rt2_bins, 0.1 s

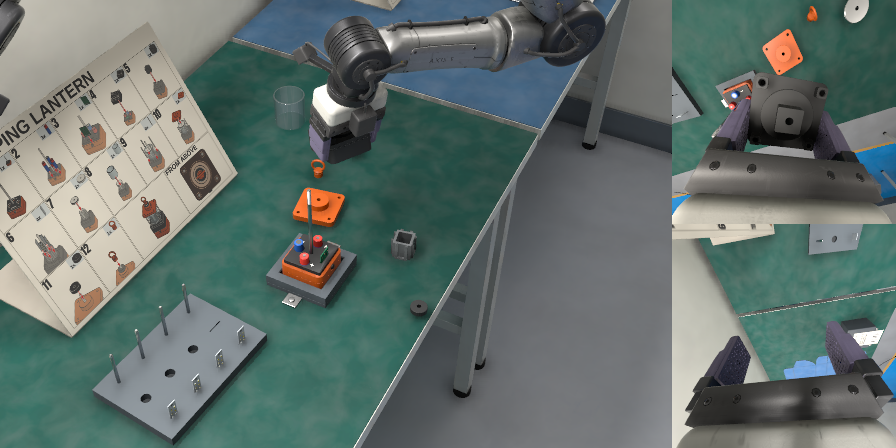R 576 -150 359, 0 0 -100, 0 100 0, 94. L 85 98 202, -11 -18 -98, -86 51 0, 72. Base. Camera 1008 584 1046, -63 -34 -70, -47 88 -1

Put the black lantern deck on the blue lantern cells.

0 128 128 128 128 128 128 0 133 128 132 128 129 117 75 128 128 128
